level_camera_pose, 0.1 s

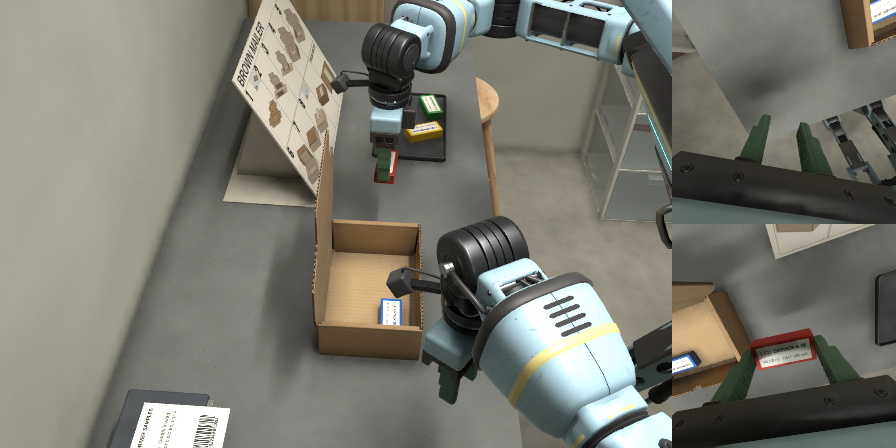R 90 764 1017, 1 100 1, 16 -1 99, 71. L 150 727 532, 0 100 1, 64 -1 77, 34. Base. Camera 901, 0 67 74, 100 -1 0
R522691504501600501516499599071 L538682383500600501564499577034 B500500500

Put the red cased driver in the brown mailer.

R520690488501600501513499599061
